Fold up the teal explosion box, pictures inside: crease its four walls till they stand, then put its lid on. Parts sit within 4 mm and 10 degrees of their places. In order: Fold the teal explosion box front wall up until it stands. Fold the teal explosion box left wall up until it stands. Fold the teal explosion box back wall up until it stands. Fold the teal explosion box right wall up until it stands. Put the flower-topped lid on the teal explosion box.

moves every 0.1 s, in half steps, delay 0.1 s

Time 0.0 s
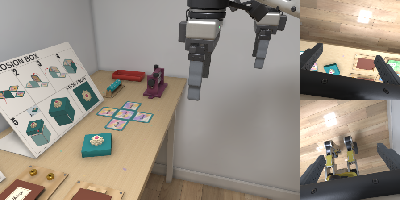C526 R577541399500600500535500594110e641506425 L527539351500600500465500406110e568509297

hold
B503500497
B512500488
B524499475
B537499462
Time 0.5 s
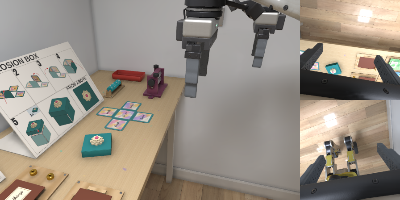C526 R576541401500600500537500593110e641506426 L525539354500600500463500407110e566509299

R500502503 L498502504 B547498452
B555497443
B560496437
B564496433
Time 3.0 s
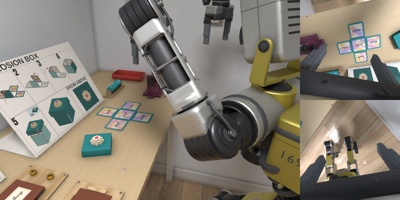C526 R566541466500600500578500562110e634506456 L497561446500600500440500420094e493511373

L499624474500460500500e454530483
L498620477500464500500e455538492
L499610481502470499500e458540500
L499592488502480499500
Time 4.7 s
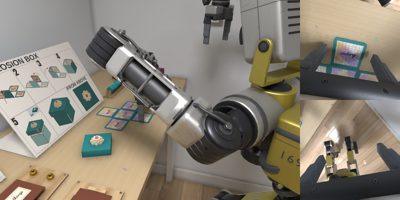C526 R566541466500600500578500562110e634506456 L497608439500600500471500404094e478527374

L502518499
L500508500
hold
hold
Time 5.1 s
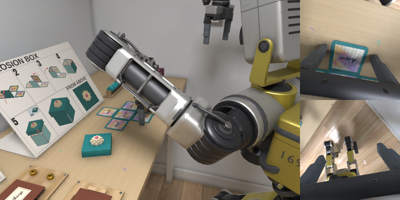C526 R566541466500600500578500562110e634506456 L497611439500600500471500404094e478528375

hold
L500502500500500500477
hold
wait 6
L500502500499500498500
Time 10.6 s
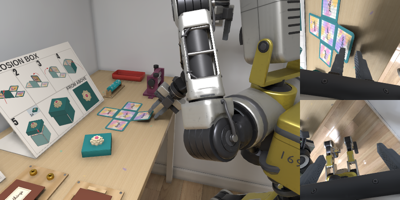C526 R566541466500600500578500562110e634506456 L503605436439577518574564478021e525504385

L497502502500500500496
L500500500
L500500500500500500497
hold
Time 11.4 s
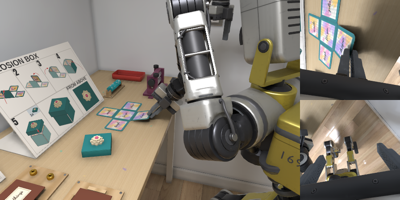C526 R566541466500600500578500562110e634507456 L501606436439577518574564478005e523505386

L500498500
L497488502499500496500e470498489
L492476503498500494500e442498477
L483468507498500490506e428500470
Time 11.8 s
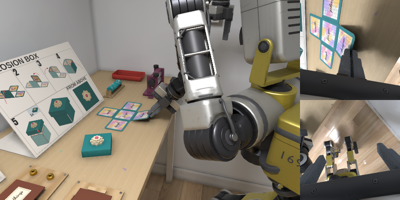C526 R566541466500600500578500562110e634507456 L500604436439577518574563478003e517505383

L475466510496502488500e420506466
L469468512493500480506e407518462
L465474513490500468500e391536460
L460480513486500449500e370562455
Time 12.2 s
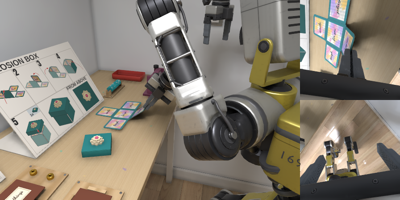C526 R566541466500600500578500562110e634507456 L495597439449585515581553475002e497509375

L456484514481500435500e381578464
L453492513478500427500
L456496514478500427500
L459504514479500432500
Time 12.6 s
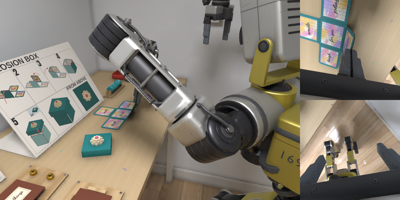C526 R566541466500600500578500562110e634506456 L486594441495600501596505472002e477526371

L462512515482502437500
L463522514487502458506
L468532513
L474538511500500507500
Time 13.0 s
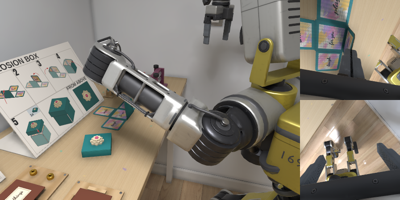C526 R566541466500600500578500562110e634506456 L478593444532594491590467473001e474538378

L475540510505500521500
L477532509507500531500
L481526508509502537510
L489518505507502527507
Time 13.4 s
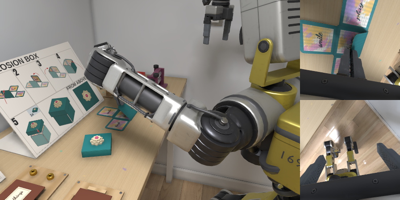C526 R566541466500600500578500562110e634506456 L471600446519598495594480472004e474538378

hold
L501500502501500504500
L501500502501500504500
L497504502507500527500e501484487
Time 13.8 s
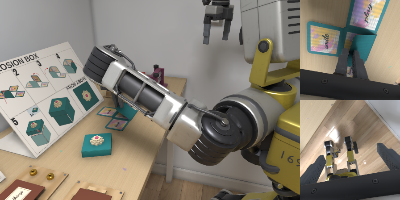C526 R566541466500600500578500562110e634506456 L470602446511599497595489471011e474537377

L491508501515500553500
L491506501521500564500e507464478
L494506502521500564500e505482489
L497510502519500558500e505494504
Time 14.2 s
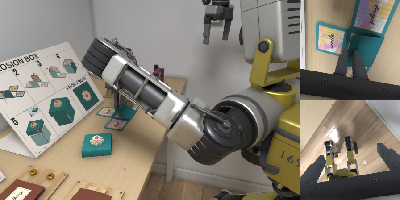C526 R566541466500600500578500562110e634506456 L469603446479598506594521472011e475531374

L498510504516500550500e505504514
L497512502512500538500e505508518
L498518501507500524500
L500514500504500512500
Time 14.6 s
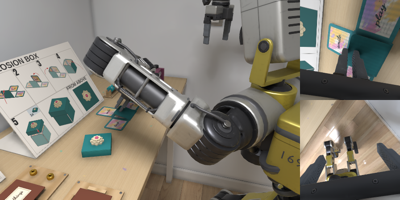C526 R566541466500600500578500562110e634506456 L468606447444581517578559477011e476532376

L500506500501500504500
hold
hold
hold
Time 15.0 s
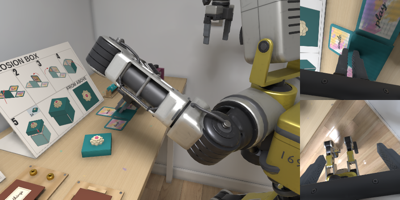C526 R566541466500600500578500562110e634506456 L468606447441578518575562477010e477531377

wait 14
L499496498497500492500
L500486497495500486503
L503474498493500476500
L508470497489500464510
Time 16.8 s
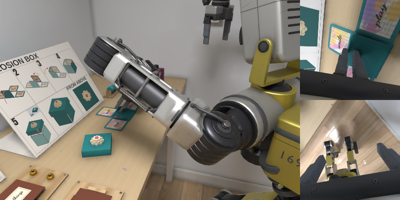C526 R566541466500600500578500562110e634506456 L469604447449584515581554476013e475531374

L514466495486500456500
L521462492485500452503
L535464490485500452500
L544472486486500456500
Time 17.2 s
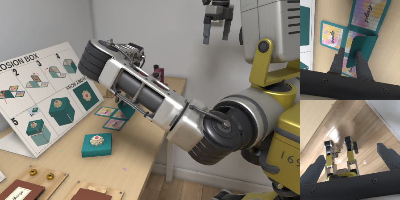C526 R566541466500600500578500562110e634506456 L473596445480598506594521472024e473533371

L551486486489500466500
L551494486494500477500
L541500488499500491500
L526504492501500502476
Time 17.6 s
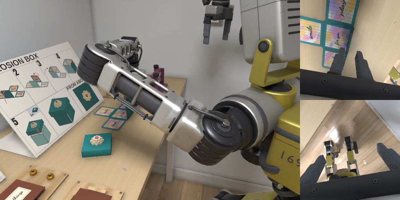C526 R566541466500600500578500562110e634506456 L484594442498600501596502471024e472534371

L512504496
L503502498
hold
L500502500500496500500
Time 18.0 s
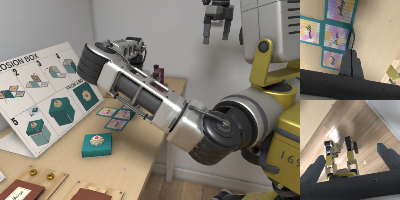C526 R566541466500600500578500562110e634506456 L485594442496600502596504471000e472533370

L502502506500484500500
L502502513500466500500
L502502523499440498500e520488528
L500502532500418500500
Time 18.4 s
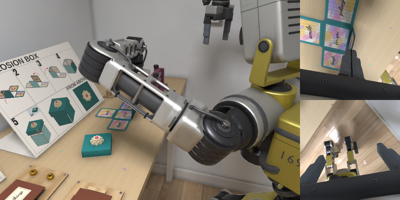C526 R566541466500600500578500562110e634506456 L486594444496600500600504496000e474532374

L494500536501400502500
L488500535505390504500
L488496528514392510500
L492492520523400523500
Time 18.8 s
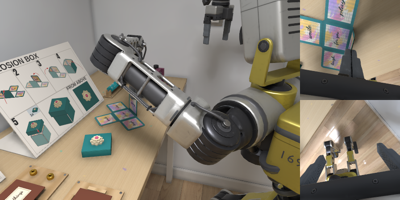C526 R566541466500600500578500562110e634506456 L484594451494600499581505559000e479531379

L505490511532416541500e547438497
L521490502536434558500e569428508
L535494495534458569500e582442526
L543500492530476574500e598458546
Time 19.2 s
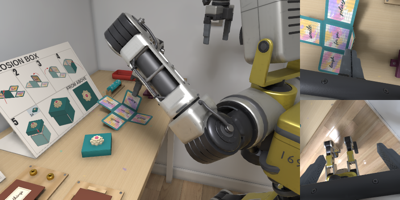C526 R566541466500600500578500562110e634506456 L488592452452587512532505595000e493517382

L545506491526488572500e609476558
L541510488523496564500e590504561
L529510492517498545500e551520547
L515506497508500521500e514520527
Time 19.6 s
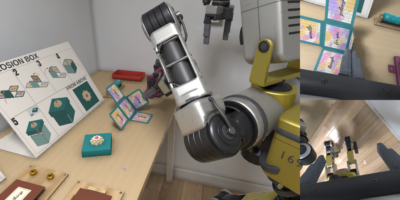C526 R566541466500600500578500562110e634506456 L496593450418554520526502597000e510516394

L492498503496500488500e459512490
L473492507487498458500e414506458
L455490512480498433500
L447492515475500420500
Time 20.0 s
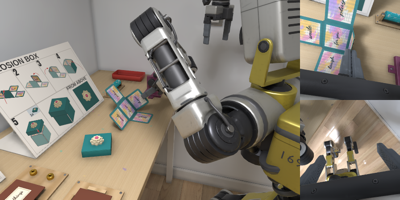C526 R566541466500600500578500562110e634506456 L491592451434574515525503597000e496519387

L445502516474502415500
L448510517478502420500
L458514513480502433500
L467516509486500449521
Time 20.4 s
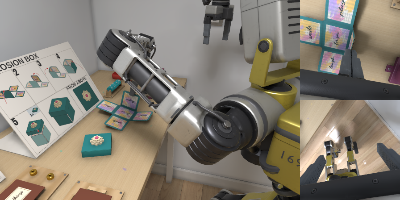C526 R566541466500600500578500562110e634506456 L481593454481598501528504596000e482528382

L482510505492500471500
hold
hold
hold
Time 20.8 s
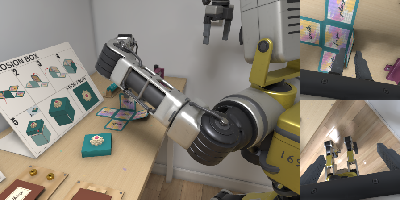C526 R566541466500600500578500562110e634506456 L478594455499600496529504596021e479537385

L500492500
L503482498498504501500
L511474492496518508500
L518472485493534515500
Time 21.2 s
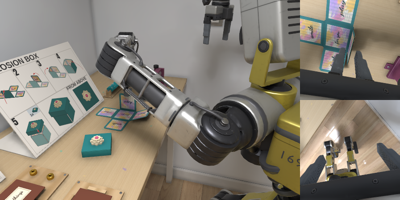C526 R566541466500600500578500562110e634506456 L479591454496600495534506594021e480535385

L532478473487554524500
L542488463483572532500
L549496458481584535500
L550502460479586537500
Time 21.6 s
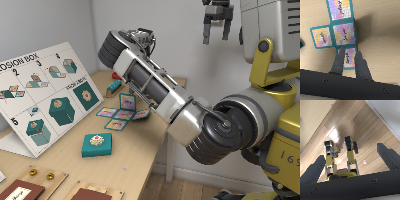C526 R566541466500600500578500562110e634506456 L487588447472596492571526565021e483527383

L551514461479588537500e523466494
L553528465479586537500
L552536466481582535500
L548540471481576533500
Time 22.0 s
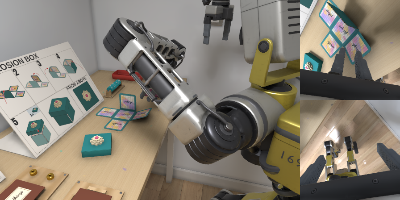C526 R566541466500600500578500562110e634506456 L497592440447585504584552515021e487522382

L535532477486558525500
L524520485490538514500
L513510494496518505500
L506504498498504501500
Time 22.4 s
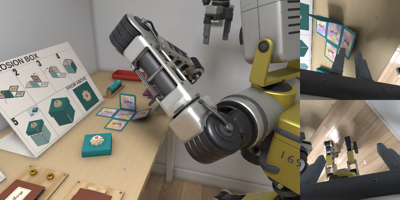C526 R566541466500600500578500562110e634506456 L504597436438577519573564478021e490521384

hold
L500500500
hold
L495508496
L491516494
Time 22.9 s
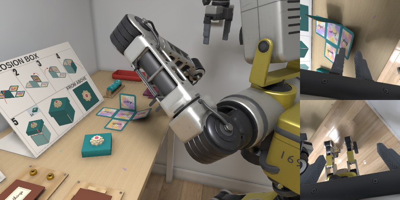C526 R566541466500600500578500562110e634506456 L504598436438577518573564478021e490521384

L486522498
L482522503
L482518505
L482514505500500500496
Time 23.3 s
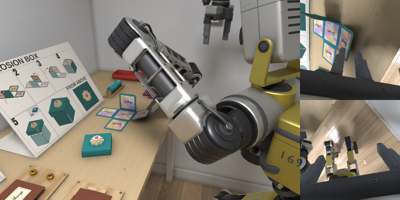C526 R566541466500600500578500562110e634506456 L501602436438577518573564478021e488523385

L488508504
L496502501500500500496
L500500500
L500500500500500500497
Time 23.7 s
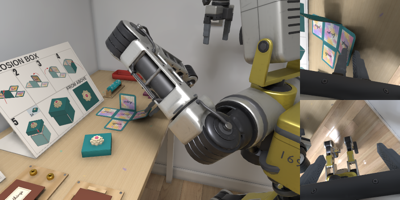C526 R566541466500600500578500562110e634506456 L499604437438577518573564478013e488524385

hold
L500500500500500500497
hold
L500500500500500500497
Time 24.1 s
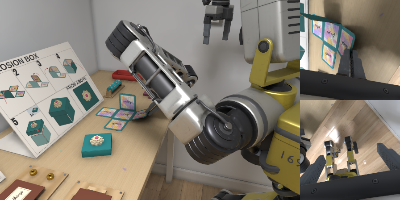C526 R566541466500600500578500562110e634506456 L499604437438577518573564478004e488524385

hold
L500500500
L495488503499500496500
L489476505499500491500
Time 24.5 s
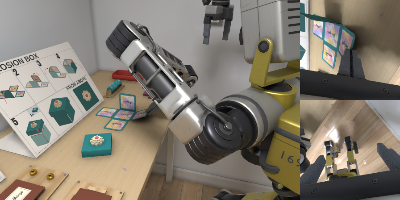C526 R566541466500600500578500562110e634506456 L499603437438576518573565478003e488524385

L477470509497500485506
L469470512494500477500
L462472515486500456506
L457478516480500433500
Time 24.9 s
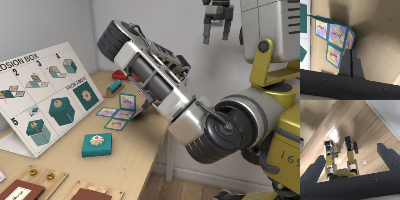C526 R566541466500600500578500562110e634506456 L494597439449585515581553476001e480525375

L453486516476500421500
L453494516475500420506
L457504516479500425500
L460512513480500431500
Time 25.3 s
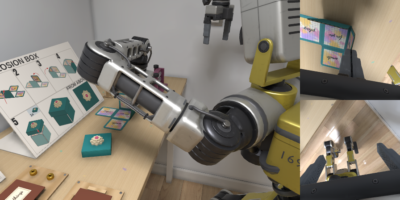C526 R566541466500600500578500562110e634506456 L485593442497600501596503472001e472535371

L465518513484502450490
L468526510491502477500
L471532511498500501500
L471536511504500517500
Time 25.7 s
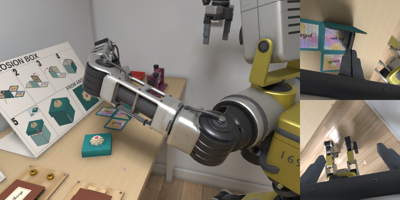C526 R566541466500600500578500562110e634506456 L476595445533594491590466473001e472546379

L474538508508500529506
L482536505508500536506
L488524504507500531510e498480487
L494510502504502517507
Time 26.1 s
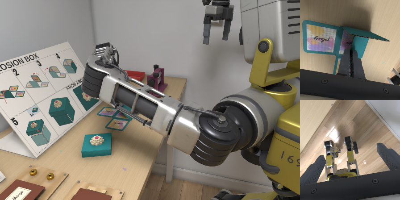C526 R566541466500600500578500562110e634507456 L471602446515599496595485472013e471544376

hold
L500500500
L498502501504500517500
L494506502512498545500
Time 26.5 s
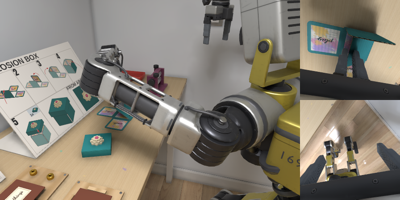C526 R566541466500600500578500562110e634507456 L470602446510599498595489471011e471543376

L492508503518498563500
L494508502520500567500
L496510501518500561500
L497510502516500550500
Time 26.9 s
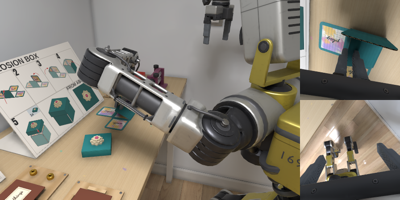C526 R566541466500600500578500562110e634507456 L469604447471595509591531473011e472536373

L497512502512500541500
L498516501508500529500
L500514500504500517500
hold
